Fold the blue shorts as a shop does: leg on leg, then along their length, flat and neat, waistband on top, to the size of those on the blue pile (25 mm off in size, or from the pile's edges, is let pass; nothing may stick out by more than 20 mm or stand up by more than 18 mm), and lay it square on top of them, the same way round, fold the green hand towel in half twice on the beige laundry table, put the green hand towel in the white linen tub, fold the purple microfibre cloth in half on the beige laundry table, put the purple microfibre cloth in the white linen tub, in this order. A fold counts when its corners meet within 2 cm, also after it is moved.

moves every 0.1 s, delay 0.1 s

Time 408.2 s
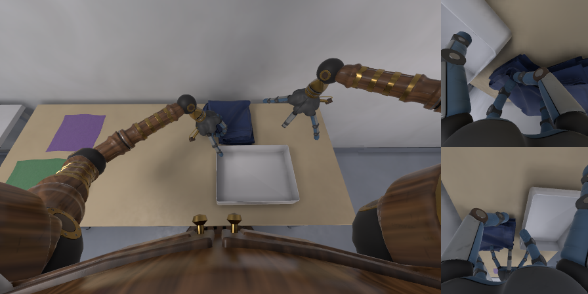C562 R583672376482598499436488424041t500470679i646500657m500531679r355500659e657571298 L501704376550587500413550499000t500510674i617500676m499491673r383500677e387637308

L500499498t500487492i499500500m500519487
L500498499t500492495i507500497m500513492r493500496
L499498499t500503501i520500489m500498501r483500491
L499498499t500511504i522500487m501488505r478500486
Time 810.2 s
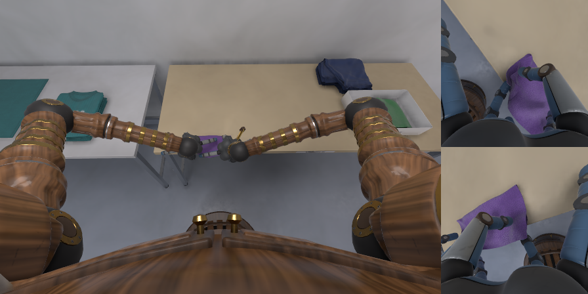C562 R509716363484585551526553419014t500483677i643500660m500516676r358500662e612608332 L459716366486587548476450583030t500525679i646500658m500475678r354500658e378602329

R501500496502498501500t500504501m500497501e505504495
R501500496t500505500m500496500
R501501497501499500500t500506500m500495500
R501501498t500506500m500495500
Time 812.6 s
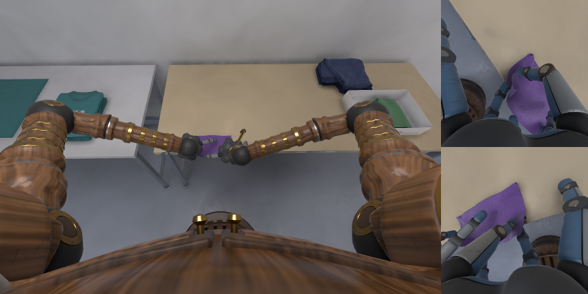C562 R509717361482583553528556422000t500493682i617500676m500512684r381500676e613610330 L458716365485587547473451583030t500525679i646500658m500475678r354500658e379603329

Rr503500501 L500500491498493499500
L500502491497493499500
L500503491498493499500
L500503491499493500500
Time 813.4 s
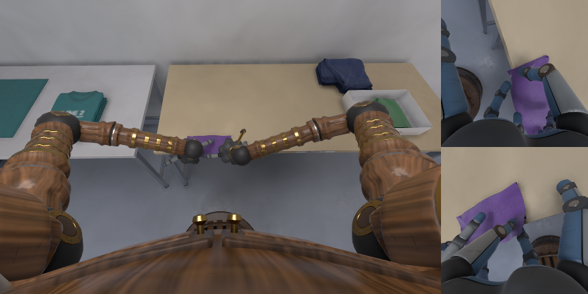C562 R509717361482583553528556422000t500493682i616500677m500512684r385500677e613610330 L458718357478589539455455577030t500525679i646500658m500475678r354500658e380611325

L501501490501496501500
L501500491501497501500
L501499491502497501500
L501499492502498502500
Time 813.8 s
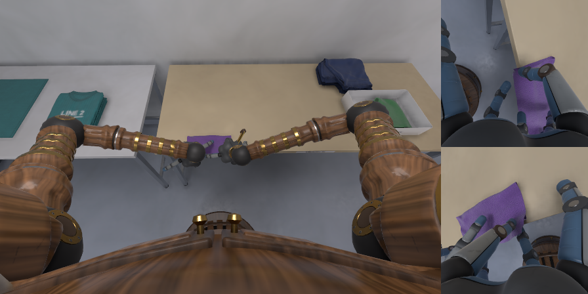C562 R509717361482583553528556422000t500493682i616500677m500512684r385500677e613610330 L458719354475589538451454574030t500525679i646500658m500475678r354500658e381614324

L501500495501499501500
hold
hold
R500498499500497500500 L495499499503500503500t500503500m500498501
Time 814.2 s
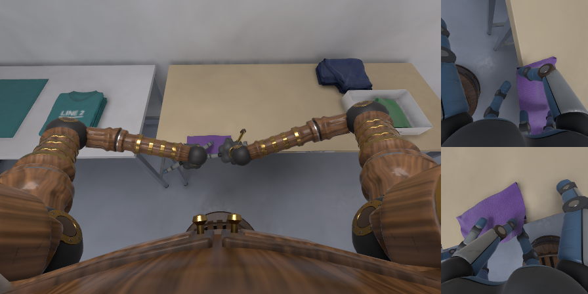C562 R509717361482583553528556422000t500493682i616500677m500512684r385500677e613610330 L458719352473588539450452572030t500525679i646500658m500475678r354500658e382616323

R501498499501494500500 L490500498507500505500m500497501
R501498499501494501500 L490500498508501505500t500505500m500495500
R501499499501494501500 L491500498508501506500t500502500m500497500
R501499499501493500500 L492501498508501506500t500505500m500494500
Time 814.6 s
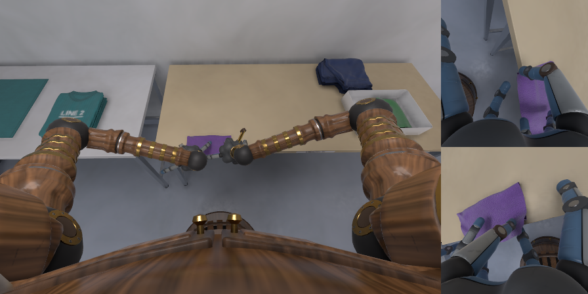C562 R509716361478583552532556424000t500493682i616500677m500512684r385500677e615607331 L455719352469583546453444568036t500528679i646500658m500473679r354500658e383617324

R501500499501493500500 L494502498508502506500t500502500m500497500
R501500499501493501500 L496503499508502506500t500506500m500494500
R501499500501493501500 L498504499508503505500t500502500m500498500
R501499500500493501500 L499504500509505505500t500506500m500494500
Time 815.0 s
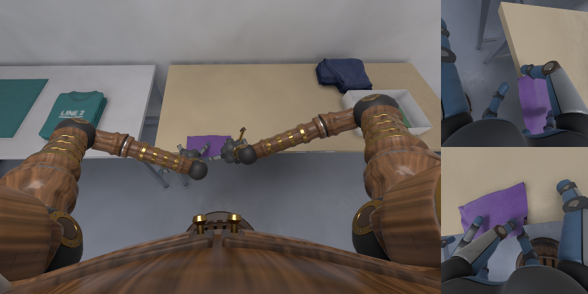C562 R509716361472582551540558429000t500493682i616500677m500512684r385500677e616604332 L452719352463574557460432562045t500533679i646500658m500468679r354500658e387619325

R501500499500494501500 L500505501509506506500t500502500m500497500
R500499499500496500500 L500506503508507505500t500506500m500493500
L500505504507506504500t500502500m500498500
L500503506505505503500t500506500m500494500
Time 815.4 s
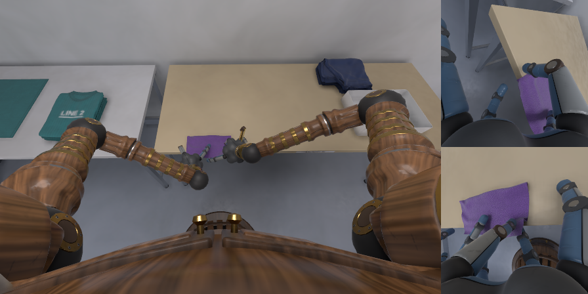C562 R509716361468581548545558433000t500493682i616500677m500512684r385500677e617600333 L451721353464563569471422555056t500538679i646500658m500462679r354500658e393621327

R500500499 L502501507t500502500m500498500
L504499508501502500500t500506500m500493500
L505499508501502500500t500502500m500498500
L505498509t500507500m500493500
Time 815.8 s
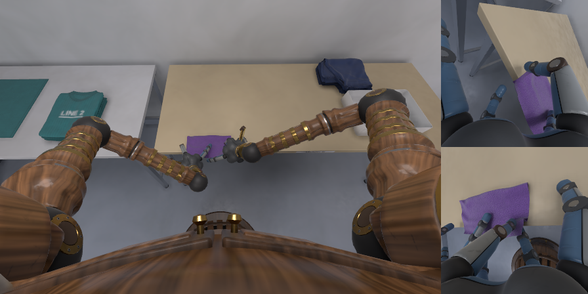C562 R509716361468581548546558433000t500493682i616500677m500512684r385500677e617600333 L453722357466558574476419553066t500543679i646500658m500457679r354500658e395621328

L506497509500501500500t500502500m500498500
L506497508500502500500t500507500m500493500
L505497508t500502500m500498500
L505496507t500505500m500494500
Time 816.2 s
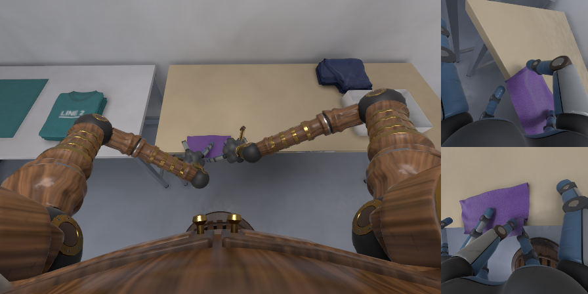C562 R509716361468581548546558433000t500493682i616500677m500512684r385500677e617600333 L455721361467558575477418553077t500549679i646500658m500452679r354500658e397620330

L505496506500501500500t500501500m500498500
L503495503
L501495500t500497500m500503500
L500495498t500496499i499500501m500506499r501500501
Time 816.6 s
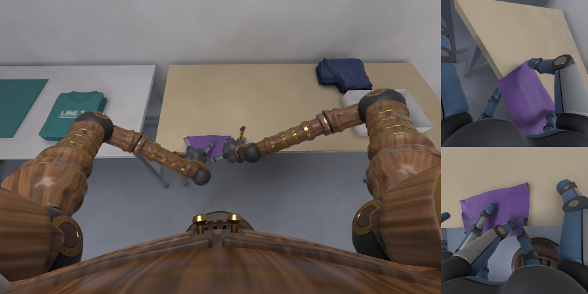C562 R509716361468581548546558433000t500493682i616500677m500512684r385500677e617600333 L457720364468558575478418553084t500552679i646500658m500448679r354500658e398618331

L500495497t500498500i501500500m500502500r499500500
L500495496t500498499m500502499
L501495495t500494499i497500503m500508498r503500503
R499499499500502500500 L501495496498501499500t500494498i494500505m500509497r506500505
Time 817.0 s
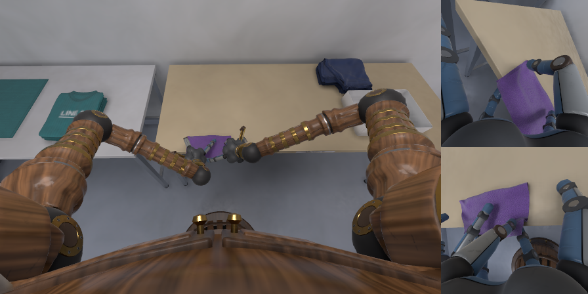C562 R509716361468581548546558433000t500493682i616500677m500512684r385500677e617600333 L457718363468558575478418553078t500549679i646500657m500451679r354500657e397618332

R499499499500504500500 L500495498496501498500t500500501i501500499m500500501r499500499
R499499499500504500500 L499495499495501498500t500498502m500501502
R500499499500504500500 L499496499495501498500t500498501m500501502
R499500499500504500500 L500496499495501497500t500495500m500504500
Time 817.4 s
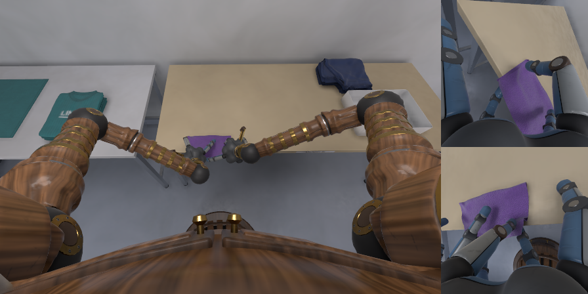C562 R509716361470581549543558431000t500493682i616500677m500512684r385500677e617602332 L458716362471562572477422558070t500545679i643500661m500456678r355500659e395615332

R499500499500504499500 L500496500495502497500t500494500m500505500
R500499499500505499500 L500496501495502498500m500505500
R499499499499505500500 L500497502495501498500t500495500m500505500
R499499499499504500500 L500497503495501498500t500496500m500505500
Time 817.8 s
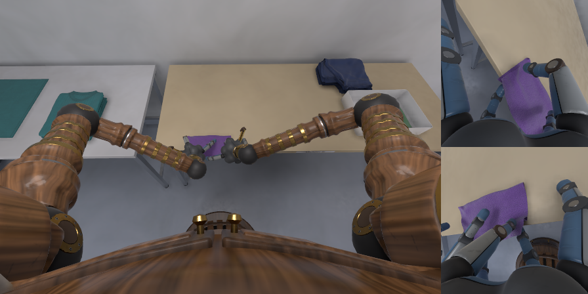C562 R509716361474582551538557428000t500493682i616500677m500512684r385500677e616604332 L458715362474569568476427564057t500538679i644500659m500461679r354500658e391610333

R500499499500504499500 L500497503494502498500t500497499m500503499r501500500
R499500498500504499500 L500497503494502498500t500493497i499500501m500510496r503500503
R499500498500504500500 L499497503495501498500t500495500i502500498m500504500r499500499
R500499499500504500500 L500499502495501498500t500498501
